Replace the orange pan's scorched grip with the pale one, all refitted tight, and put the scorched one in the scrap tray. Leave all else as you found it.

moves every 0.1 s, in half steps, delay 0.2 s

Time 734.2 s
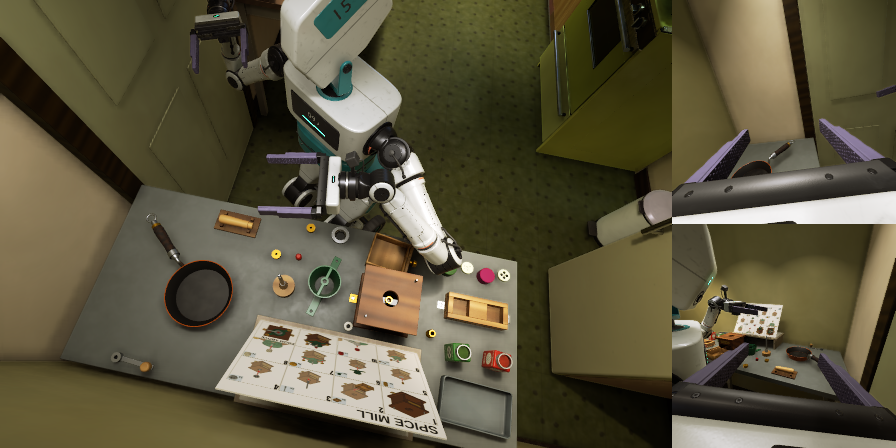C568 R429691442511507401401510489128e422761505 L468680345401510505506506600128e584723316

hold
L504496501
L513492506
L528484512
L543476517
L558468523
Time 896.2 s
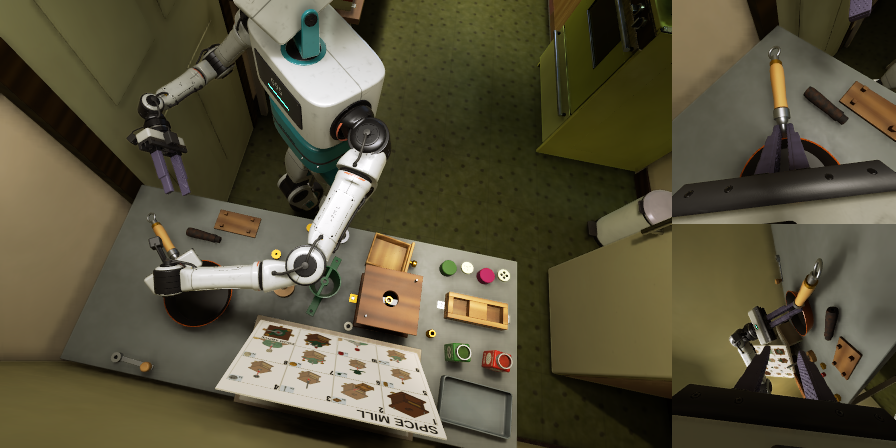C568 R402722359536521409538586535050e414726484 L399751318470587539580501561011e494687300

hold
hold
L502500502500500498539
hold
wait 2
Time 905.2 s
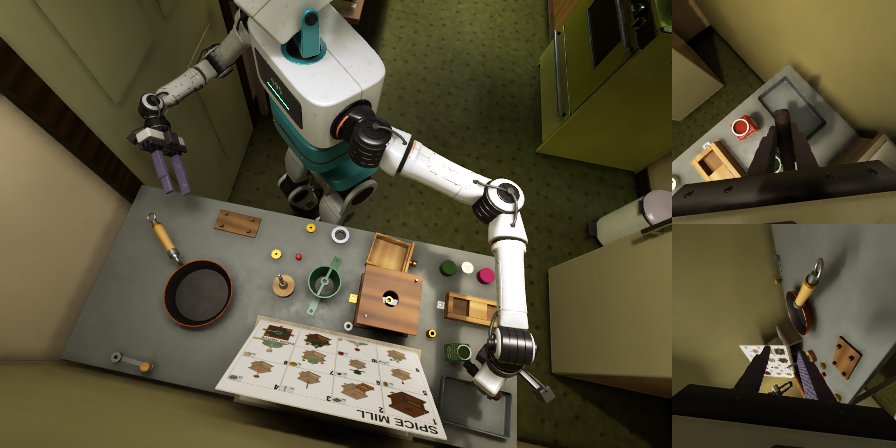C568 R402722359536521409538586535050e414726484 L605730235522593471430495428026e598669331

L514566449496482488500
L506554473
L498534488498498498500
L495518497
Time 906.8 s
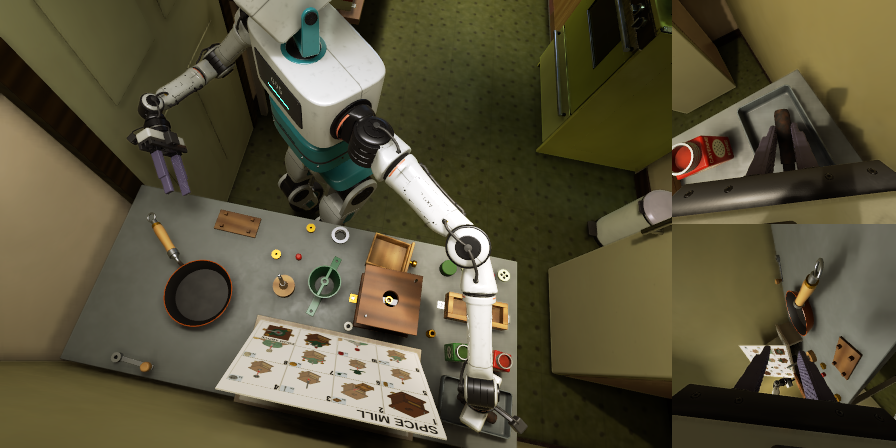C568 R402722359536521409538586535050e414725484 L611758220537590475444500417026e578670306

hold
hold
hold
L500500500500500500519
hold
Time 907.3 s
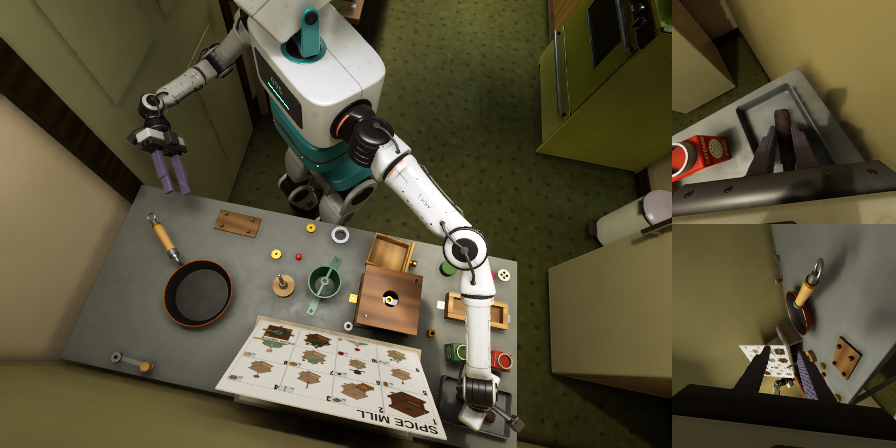C568 R402722359536521409538586535050e414725484 L611759220537590475444500417026e577670305

hold
hold
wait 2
L500494500
L500482500
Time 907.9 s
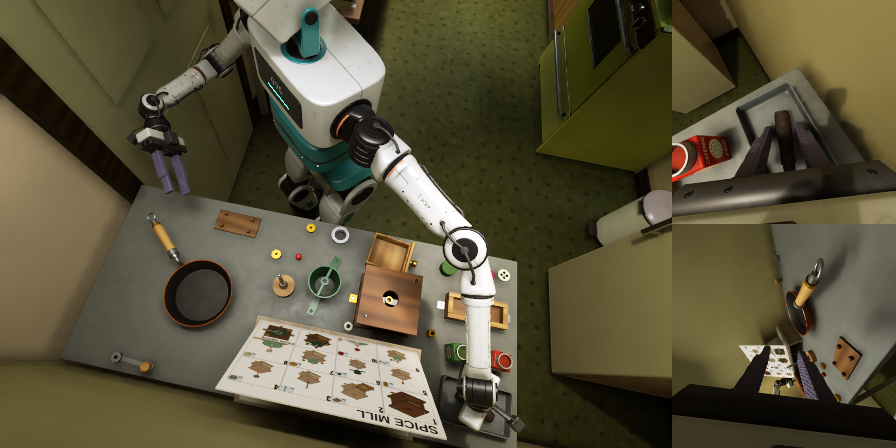C568 R402722359536521409538586535050e414725484 L611759220537590475444500417045e577670305

L500462500
L500436500
L500420502
L502416502
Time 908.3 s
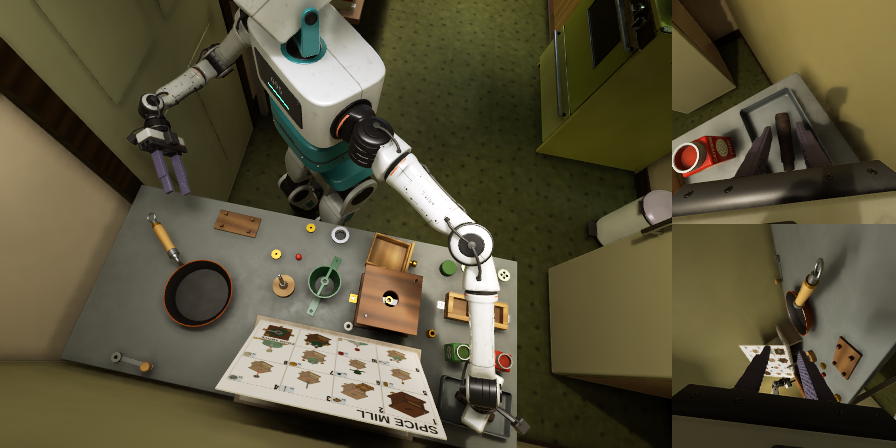C568 R402722359536521409538586535050e414725484 L611753219537590475444500417045e579669307

L502428500
L500452500
L500476500
L500492500
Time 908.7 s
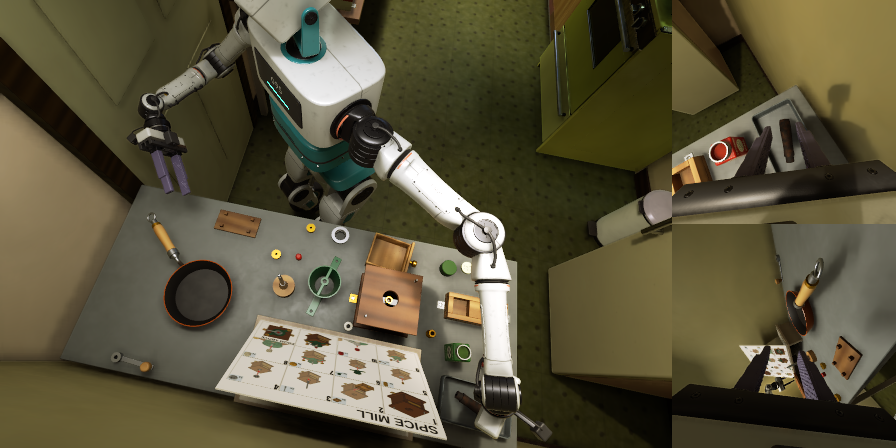C568 R402722359536521409538586535050e414725484 L611736220537590475444500417045e584668311

hold
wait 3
L500500498
hold
L500500500
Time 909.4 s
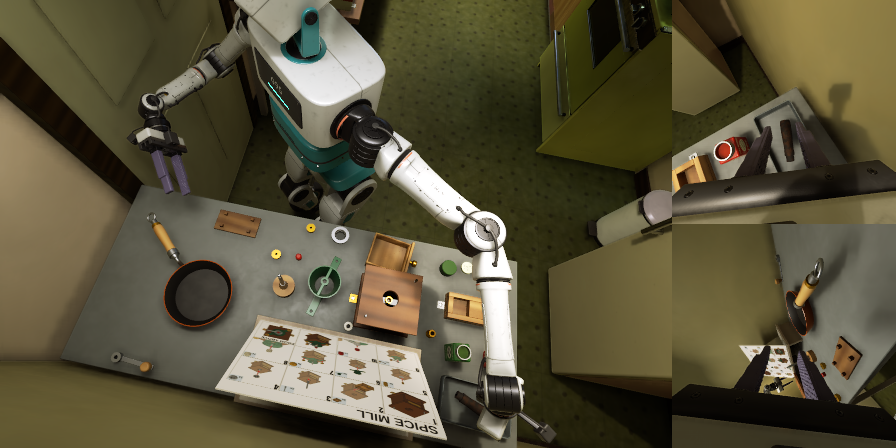C568 R402722359536521409538586535050e414725484 L611734220537590475444500417045e584667311

hold
hold
hold
hold
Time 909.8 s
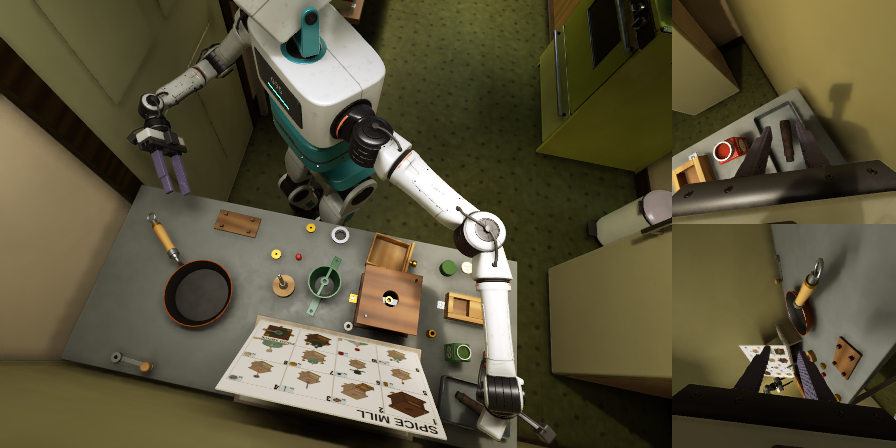C568 R402722359536521409538586535050e414725484 L611734220537590475444500417045e584667311

hold
hold
hold
hold
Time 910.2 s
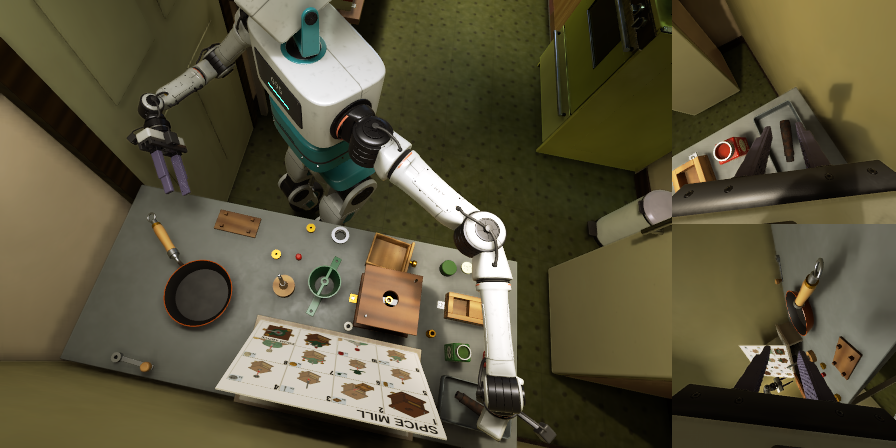C568 R402722359536521409538586535050e414725484 L611734220537590475444500417045e584667311

done
